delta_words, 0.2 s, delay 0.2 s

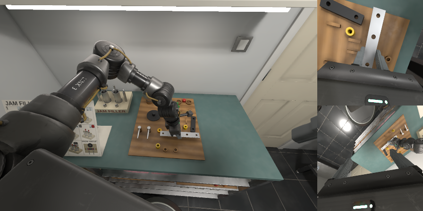R 249 157 55, -11 98 16, -83 -18 54, 110. L 112 588 347, 34 94 -1, -6 1 -100, 31. Base. Head 21 46. Camera 646, 0 72 69, 100 0 0

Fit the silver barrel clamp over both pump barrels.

R left 1 tipaway 0 L left 75 up 50 away 46 tipaway 0 close 10 E499500
